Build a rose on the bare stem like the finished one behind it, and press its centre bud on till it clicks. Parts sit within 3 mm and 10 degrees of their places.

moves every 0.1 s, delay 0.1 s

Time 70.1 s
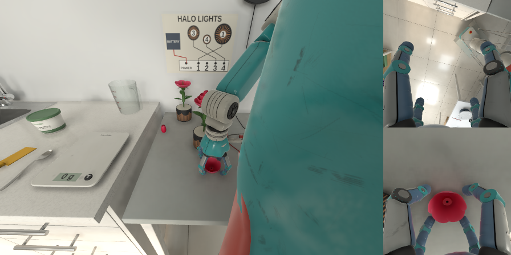C533 R516585323500600500429500430068t500458623i540500623m500540623r460500623e561489359 L401464225500600500551500586126t500573623i573500623m500427623r427500623e400440159 E441534

Rt500505500i495500500m500495500r505500500
Ri498500500m500498500r502500500
Rt500503499i496500499m500496499r504500499
R501497500m500496499
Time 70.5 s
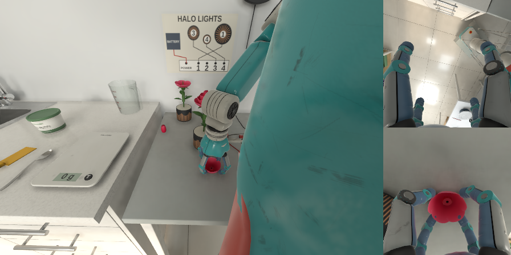C533 R516585323500600500429500430055t500466623i535500623m500535623r466500623e561489359 L401464225500600500551500586126t500573623i573500623m500427623r427500623e400440159 E441534

R501488500
R499477500
R492465499
R484457498
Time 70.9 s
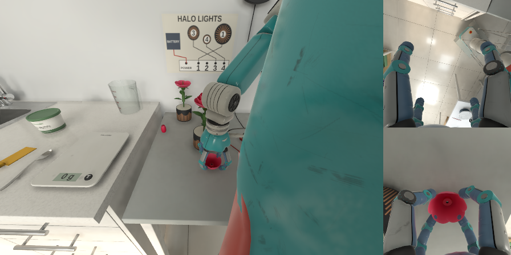C533 R515576323500600500429500430053t500467623i534500623m500534623r466500623e562483360 L401464225500600500551500586126t500573623i573500623m500427623r427500623e400440159 E441534

R470460496
R459467496
R455468502
R458467510
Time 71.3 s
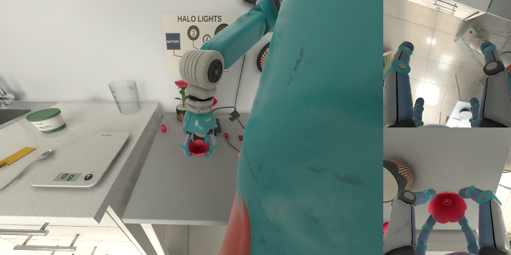C533 R502563321500600500429500430053t500468623i534500623m500534623r466500623e555480362 L401464225500600500551500586126t500573623i573500623m500427623r427500623e400440159 E441534

R464466520
R470465529
R475465536
R478466538
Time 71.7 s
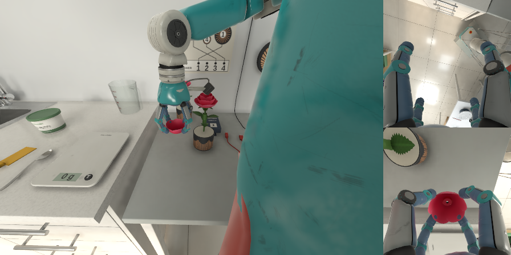C533 R487548331500600500429500430052t500468623i534500623m500534623r466500623e548474363 L401464225500600500551500586126t500573623i573500623m500427623r427500623e400440159 E441534

R479467539
R480467539e497484500
R483471543e497487500
R488475548e497490499
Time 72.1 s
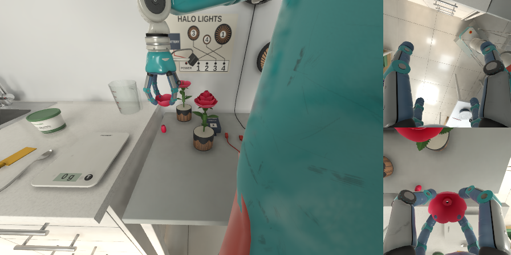C533 R477534348500600500429500430052t500468623i534500623m500534623r466500623e547467363 L401464225500600500551500586126t500573623i573500623m500427623r427500623e400440159 E441534

R494483551
R500488553
R504493554
R509499554
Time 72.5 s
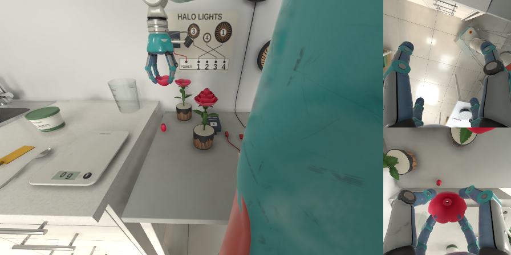C533 R475526371500600499429500430052t500468623i534500623m500534623r466500623e546462363 L400462225500600500551500586126t500573623i573500623m500427623r427500623e400439160 E441534

R510501554
R509501554
R509501553
R510500551e480506501
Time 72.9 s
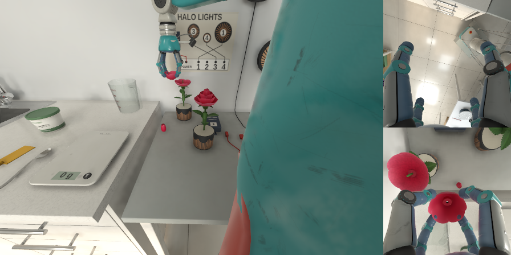C533 R478527394500600499429499430052t500468623i534500623m500534623r466500623e544465363 L401462225500600500551500586126t500573623i573500623m500427623r427500623e400439160 E441534

R508500540
R505500528
R503500514
hold
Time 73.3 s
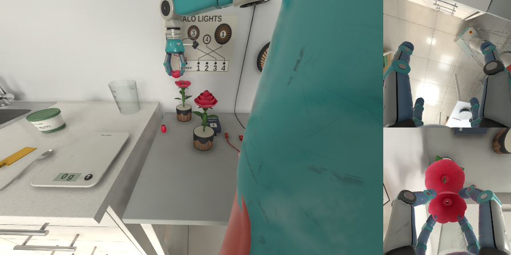C533 R480529410500600499429499430052t500468623i534500623m500534623r466500623e536469363 L401464225500600500551500586126t500573623i573500623m500427623r427500623e400440159 E441534

R501498500
hold
R502498500
R508500499501500500500
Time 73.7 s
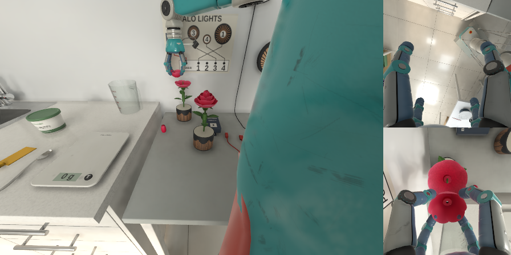C533 R481529410500600500429499430052t500468623i534500623m500534623r466500623e535469363 L401464225500600500551500586126t500573623i573500623m500427623r427500623e400440159 E441534

R514502499
R518502499
R518502499
R512504500500500499500
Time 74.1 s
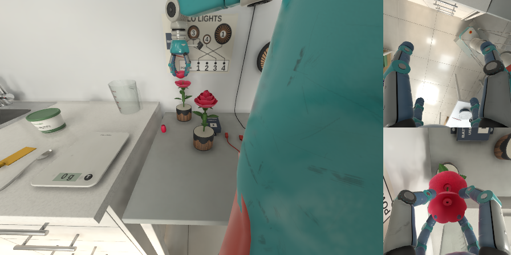C533 R487530410500600501429500430052t500468623i534500623m500534623r466500623e542468363 L401464225500600500551500586126t500573623i573500623m500427623r427500623e400440159 E441534

R504506500
R500507500
R501507499
R501507499
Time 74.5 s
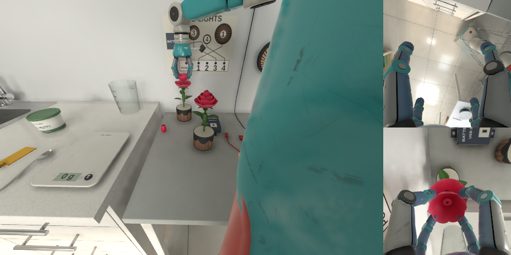C533 R488533410501600500429501430052t500468623i534500623m500534623r466500623e542469363 L401464225501600500551500586126t500573623i573500623m500427623r427500623e400440159 E441534

R501507499
R501508500
R501508500t500501500i498501500r502501500
Rt500502500i498500500r502500500
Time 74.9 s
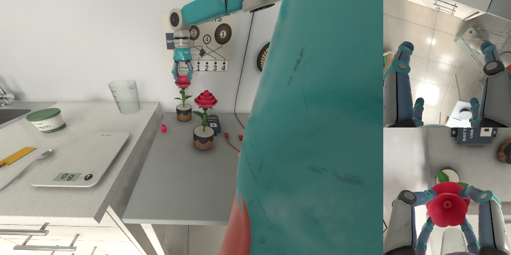C533 R488537410501600500429501430050t500469622i533500622m500532623r468500622e542471363 L401464225500600500551500586126t500573623i573500623m500427623r427500623e400440159 E441534

R501500499i498500500m500498500r502500500
hold
Rt500502500i498500500m500497500r502500500
hold
hold
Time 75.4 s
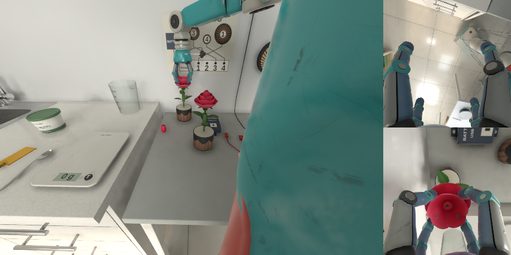C533 R488538410501600500429501430048t500470623i532500623m500531623r469500623e542472363 L401464225500600500551500586126t500573623i573500623m500427623r427500623e400440159 E441534

Rt500501500m500499500r501500500
Ri499500500
Rr499500500
Rm500500499
Ri499500500
hold
Rt500501500i500500499m500500501
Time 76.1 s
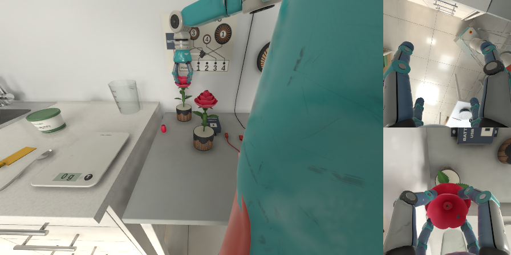C533 R488538410501600500429501430048t500470623i532500623m500532622r468500623e542472363 L401464225500600500551500586126t500573623i573500623m500427623r427500623e400440159 E441534

R500499499500500501500t500499500i500500499m500500501
Rt500498500i502500500m500501500r499500500
R500498499t500497500i503500501m500503500r497500500
Rt500493500i506500501m500506500r494500500
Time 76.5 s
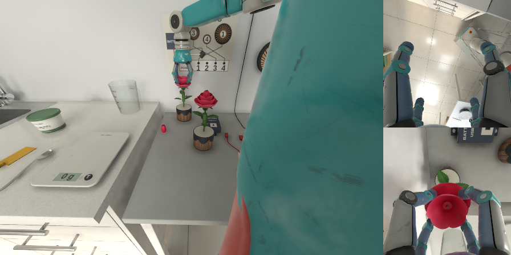C533 R488538410500600500429500430050t500468623i532500623m500532623r468500623e542472363 L401464225500600500551500586126t500573623i573500623m500427623r427500623e400440159 E441534

Rt500492500i507500500m500507500r493500500
Rt500494500i505500500
hold
hold
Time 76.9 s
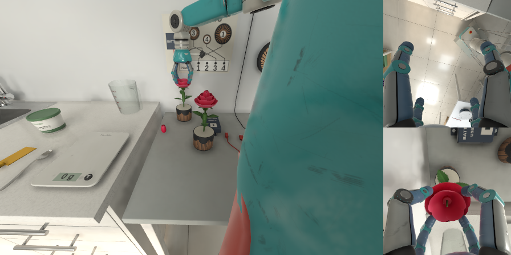C533 R488538410500600500429500430064t500461623i539500623m500539623r461500623e542472363 L401464225500600500551500586126t500573623i573500623m500427623r427500623e400440159 E441534

R501490500
R501481500
R500476500
R500478499499500500500
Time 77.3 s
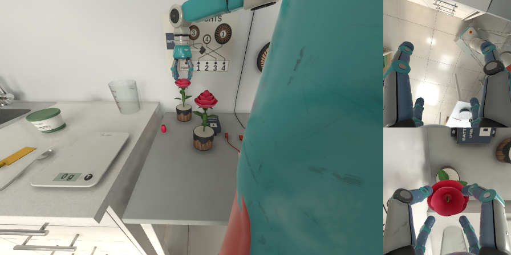C533 R488533410500600500429500430065t500461623i539500623m500539623r461500623e543470363 L401464225500600500551500586126t500573623i573500623m500427623r427500623e400440159 E441534

R501486500
hold
hold
hold
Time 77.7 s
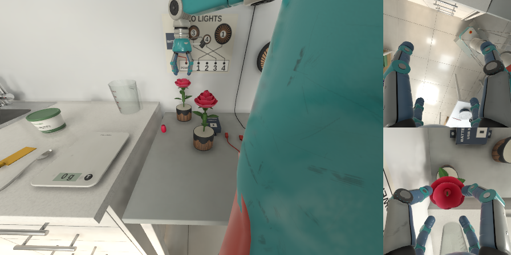C533 R488528410500600500429500430065t500461623i539500623m500540623r460500623e543468363 L401464225500600500551500586126t500573623i573500623m500427623r427500623e400440159 E441534

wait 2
Re502508501
Re502515500 Le500500500
R501499499e500518500
R501499499e501517499
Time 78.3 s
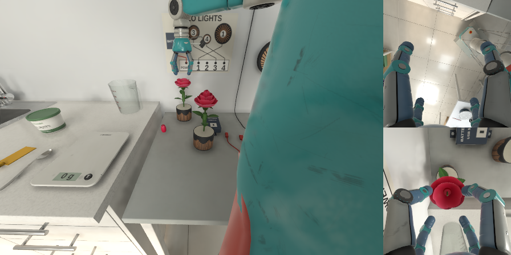C533 R488528410500600500429500429065t500461623i539500623m500540623r460500623e543471363 L401464225501600500551500586126t500573623i573500623m500427623r427500623e400440159 E441534

Re500516499
Re498516499
Re497515499
Re497516498
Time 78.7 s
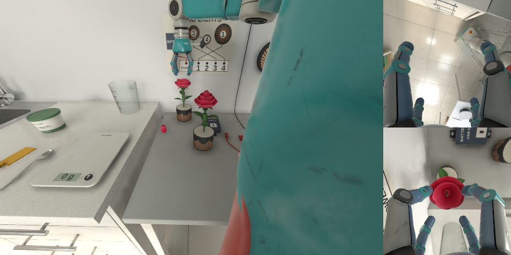C533 R488528410500600500429500429065t500461623i539500623m500540623r460500623e543478363 L401464225500600500551500586126t500573623i573500623m500427623r427500623e400440159 E441534

Re497517497
R500499499e494518497
Re494515497
R501499499
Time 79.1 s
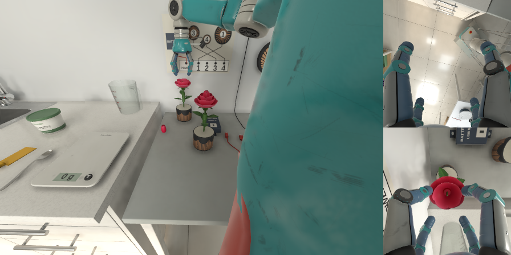C533 R488528410500600500429500429065t500461623i539500623m500540623r460500623e541485362 L401464225500600500551500586126t500573623i573500623m500427623r427500623e400440159 E441534

hold
hold
hold
R510499494500502500500t500502500i498500500m500498500r501500500
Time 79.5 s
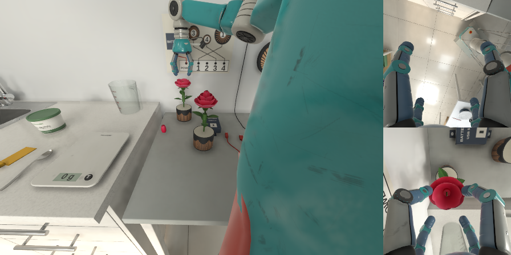C533 R488529410500600500429500429065t500461623i539500623m500540623r460500623e541487362 L401464225500600500551500586126t500573623i573500623m500427623r427500623e400440159 E441534

R521499488500505500500t500505500i495500500m500495500r505500500
R534500482500508500500
R543502476499509500500t500504500i496500500m500496500r505500500
R548505473499510500500t500503499i496500499m500496499e558501488
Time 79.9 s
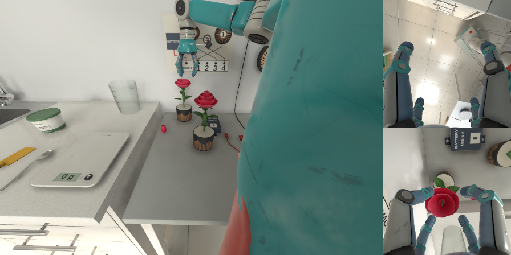C533 R496529406500600500424500434059t500464623i536500623m500536623r463500623e552488361 L400464225501600500551500586126t500573623i573500623m500427623r427500623e400440159 E441534

R548508473500511501500t500501500i499500500m500498500e558499484
R548512473500511500500e555496481
R548515473499510500500e551495478
R547516473499510500500e548499474
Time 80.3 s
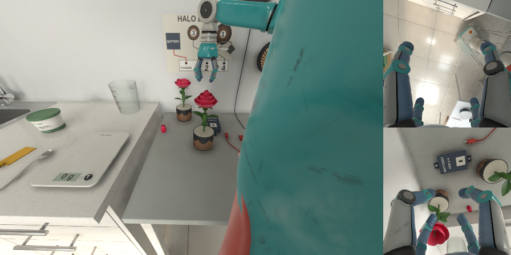C533 R516533394500600501415500447054t500466623i534500623m500534623r466500623e577487355 L401464225501600500551500586126t500573623i573500623m500427623r427500623e400440159 E441534

R547517473499510500500e544506471
R548518473499511499500e540512468
R548518473500511499500e538511465
R547518474500510499500
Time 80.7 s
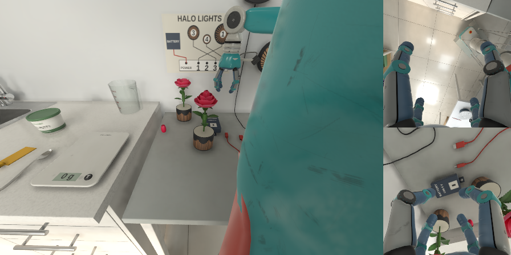C533 R536541383499600500408499460054t500466623i534500623m500533623r466500623e597489342 L401464225501600500551500586126t500573623i573500623m500427623r427500623e400440160 E441534

R547518473500510499500
R547517473500510499500
R547517474500511500500
R546518473499511500500e523508454
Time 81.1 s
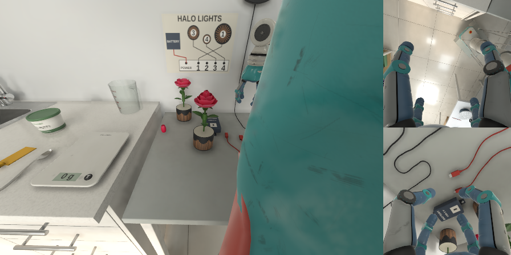C533 R556549372500600500403500475054t500466623i534500623m500533623r466500623e612493325 L401464225501600500551500586126t500573623i573500623m500427623r427500623e400440160 E441534

R546518473499510500500e517517449
R546517473500510499500e511524446
R546518473500510499500e506524446
R546518473500510499500e500524447
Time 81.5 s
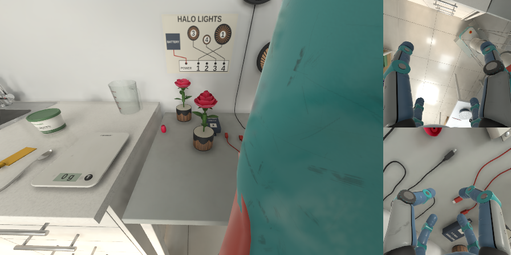C533 R576557361500600500400500491054t500466623i534500623m500533623r466500623e620500303 L401464225500600500551500586126t500573623i573500623m500427623r427500623e400440159 E441534

R546518473500510500500e495522449
R545517473500510500500e492519454
R542517475500510499500e489519460
R530517482500507499500e489515474
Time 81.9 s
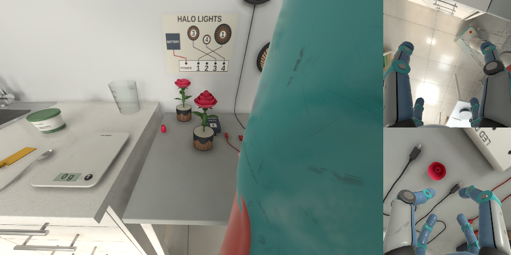C533 R596565350499600500400499506054t500466623i534500623m500533623r466500623e619509280 L401464225500600500551500586126t500573623i573500623m500427623r427500623e400440160 E441534

R517517489499504500500e493509486
R507510496
R502503499
hold
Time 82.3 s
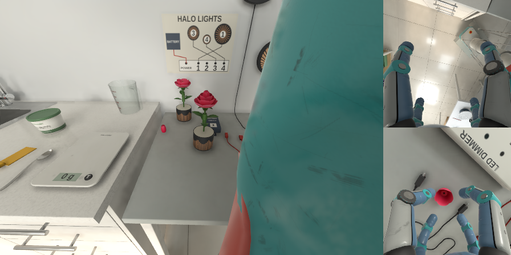C533 R605572344499600499401500513054t500466623i534500623m500533623r466500623e616514273 L401464225500600500551500586126t500573623i573500623m500427623r427500623e400440159 E441534

hold
R500507505501500499500
R500515509
R499520508
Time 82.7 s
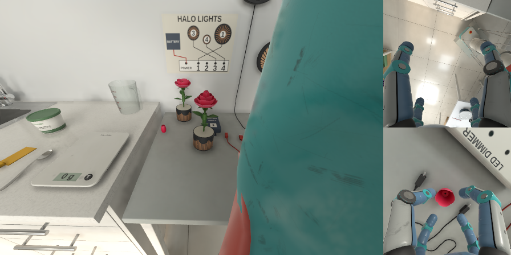C533 R605574346500600500401500513054t500466623i534500623m500533623r466500623e615514274 L401464225500600500551500586126t500573623i573500623m500427623r427500623e400440160 E441534

R500522504
R500520500
R500514499
R500507500
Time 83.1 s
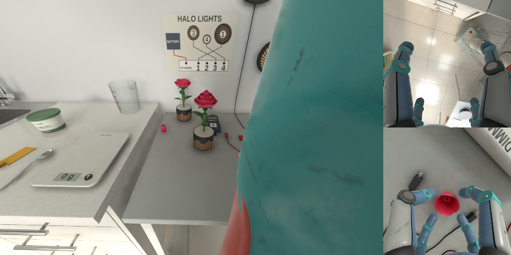C533 R605583347500600500401500513054t500466623i534500623m500533623r466500623e613518276 L401464225500600500551500586126t500573623i573500623m500427623r427500623e400440160 E441534

hold
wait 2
Rt500508500i492500500m500492500r508500500
Rt500502500i497500500m500497500r502500500
Rt500503499i496500499m500496499r504500499
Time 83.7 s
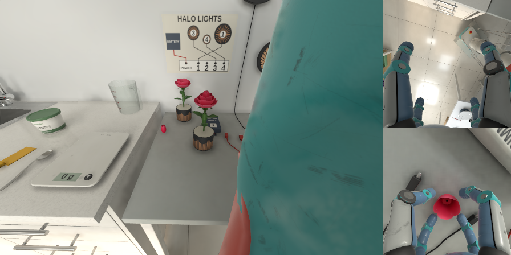C533 R605584348500600500401500513051t500467623i533500623m500532623r467500623e613518276 L401464225500600500551500586126t500573623i573500623m500427623r427500623e400440160 E441534

Rt500505500i495500500m500495500r505500500
Rt500505500r504500500
hold
Rm500499500r502500500
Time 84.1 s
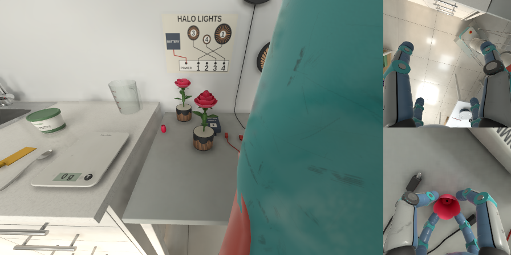C533 R605584347500600500401500513039t500474623i526500623m500526623r473500623e613518276 L401464225500600500551500586126t500573623i573500623m500427623r427500623e400440160 E441534

Rt500502499i497500499m500497499r503500499
R500494500
R500484500
R498472502500499500500i498500499
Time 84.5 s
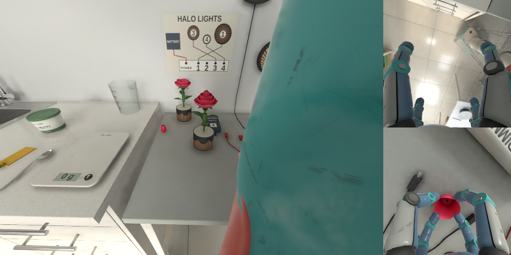C533 R605582347500600500401500513038t500474623i525500623m500526623r474500623e613517276 L401464225500600500551500586126t500573623i573500623m500427623r427500623e400440159 E441534

R492461506500498500500e507490504
R480460511500496501500r502500500
R467468518500494501500
R459476522500492500500
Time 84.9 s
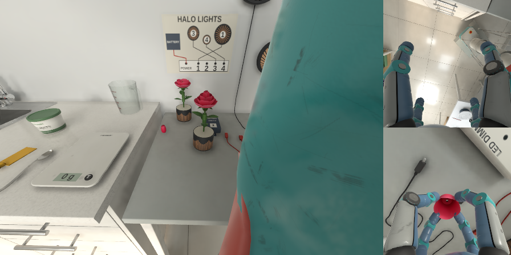C533 R599568351500600500400500509038t500474623i525500623m500526623r474500623e615514278 L401464225500600500551500586126t500573623i573500623m500427623r427500623e400440160 E441534

R457478524500491500500
R457478524500491500500
R457477523500491501500e494496544
R457477523500491501500e499481548
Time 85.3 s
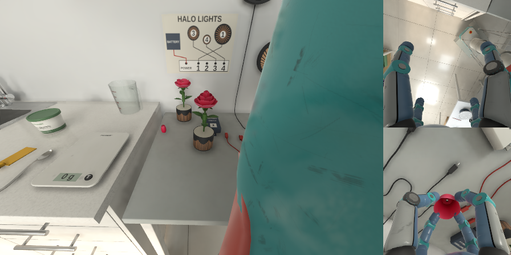C533 R580558360500600501400500496038t500474623i525500623m500526623r474500623e614514294 L401464225500600500551500586126t500573623i573500623m500427623r427500623e400440159 E441534

R457478523500491500500e497475550
R457478523500491500500e491476550
R456478523500491501500e486477549
R456478524500491501500e482475548
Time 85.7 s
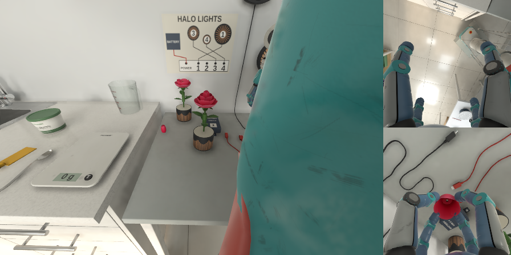C533 R561549370501600500402501482038t500474623i525500623m500526623r474500623e612506315 L401464225500600500551500586126t500573623i573500623m500427623r427500623e400440159 E441534

R457477523500491501500e478473546
R457477523500491501500
R457478523500491500500
R457478523500491500500
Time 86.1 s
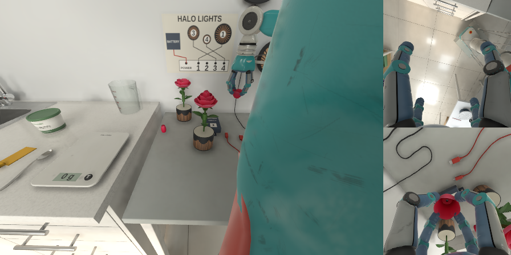C533 R542540380500600500405500469038t500474623i525500623m500526623r474500623e603495335 L401464225500600500551500586126t500573623i573500623m500427623r427500623e400440159 E441534

R457477523500491501500
R457477522500491501500
R458478522500491500500
R457479523500491500500
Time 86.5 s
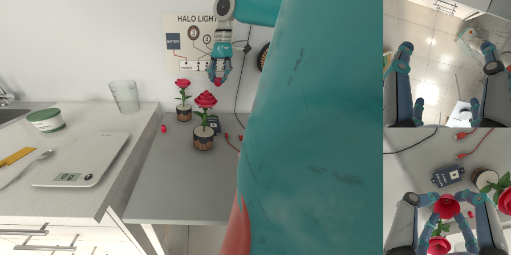C533 R521529391501600500411500455038t500474623i525500623m500526623r474500623e582487353 L401464225500600500551500586126t500573623i573500623m500427623r427500623e400440159 E441534

R455480523501491501500e454489522
R454485524501490501500e451495518
R454491524501490501500e446502515
R454499523500490501500
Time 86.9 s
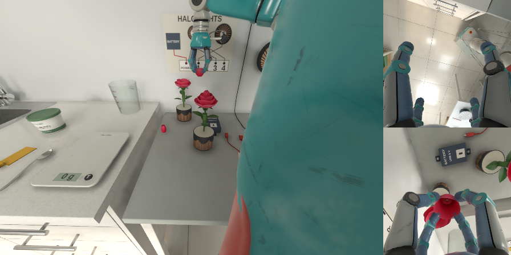C533 R504524400500600500417500444038t500474623i525500623m500526623r474500623e566484359 L401464225500600500551500586126t500573623i573500623m500427623r427500623e400440159 E441534

R455505522500491500500
R461508519501492500500
R472508514501494501500
R484506508501496501500
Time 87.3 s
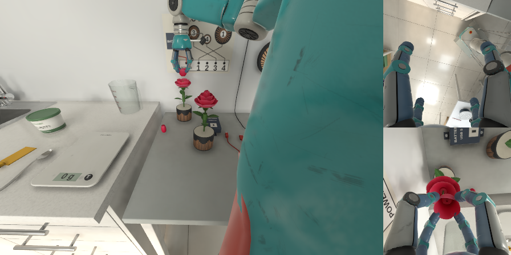C533 R487526409501600499425500434038t500474623i525500623m500526623r474500623e542486362 L401464225500600500551500586126t500573623i573500623m500427623r427500623e400440159 E441534

R494502503
hold
hold
hold
